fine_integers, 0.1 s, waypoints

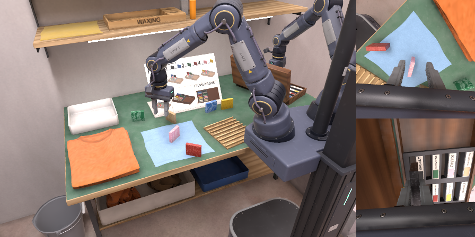R 531 -239 944, 0 0 -100, 34 -94 0, 14. L 302 541 1032, 0 1 -100, 71 71 1, 40. Base. Camera -613 795 1614, 79 -28 -55, -36 -93 -4
53101,-23902,94376,-30938,-5430,43,1427,30152,54082,103208,12053,29001,101,4004,0,0,0

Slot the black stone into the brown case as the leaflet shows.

53230,-23396,92114,-30915,-5422,5,0,30158,54037,103208,11993,29048,-5,4004,68,4,6
